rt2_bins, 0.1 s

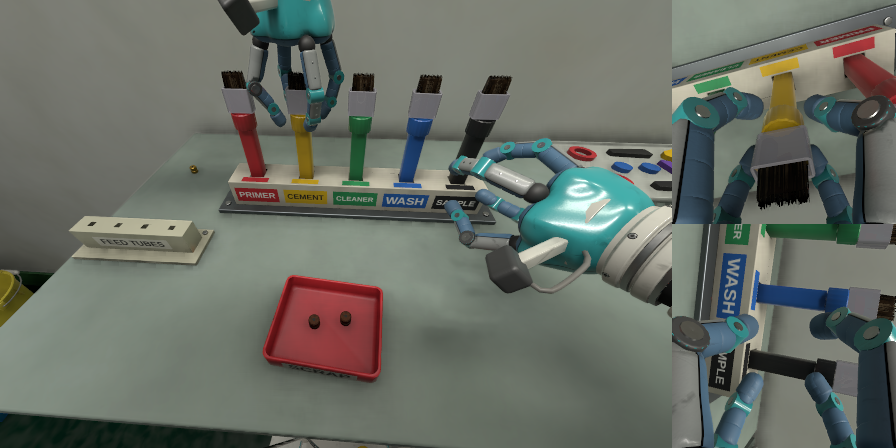R 402 -84 108, 78 56 -27, 56 -45 70, 49, tips 0 -31 123, 31 0 123, 0 31 123, -31 0 123. L 454 129 146, 0 1 -100, -63 78 1, 41, tips 0 27 123, 27 0 123, 0 -27 123, -26 0 123. Base. Head 12 46. Camera 155 17 271, 68 15 -72, 22 -98 0

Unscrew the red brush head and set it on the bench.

0 128 128 128 128 128 128 156 128 128 128 128 128 128 128 128 128 128 128 128 127 130 140 128 126 134 172 128 128 128 128 128 128 128 128 128 128 128 128 128 128 128 128 128
